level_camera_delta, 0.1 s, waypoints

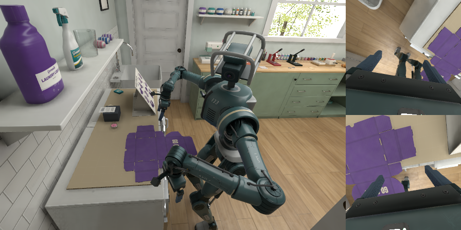R -65 671 1016, -26 96 -4, -14 1 99, 110. L 21 650 444, -4 99 14, -43 -14 89, 110. Base. Camera 1671, 2 55 83, 100 -4 0

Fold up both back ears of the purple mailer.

R500500500500499501500 L470525603497511508500 B500499500
